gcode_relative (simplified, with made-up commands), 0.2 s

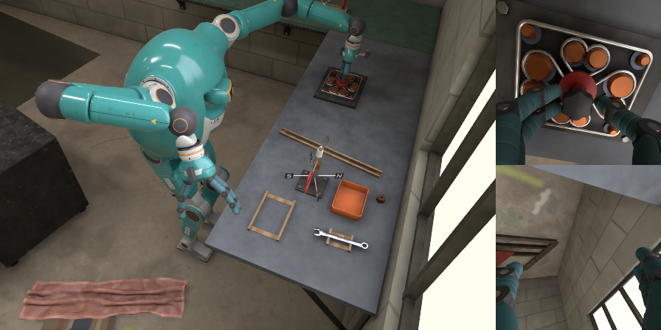R 367 -496 273, 41 -33 -85, 89 34 30, 126, tips 0 -75 146, 12 74 147, -12 74 147. L 508 516 66, 0 -1 -100, 17 -99 1, 38, tips 0 28 146, 12 -27 146, -12 -27 147. Base. Camera 660 -964 1075, -25 61 -75, 92 40 2

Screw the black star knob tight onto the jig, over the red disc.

T2 G91 G1 X-0.1 Y0.6 Z-0.1 A0.3 B0.4 C23.8 S38.9
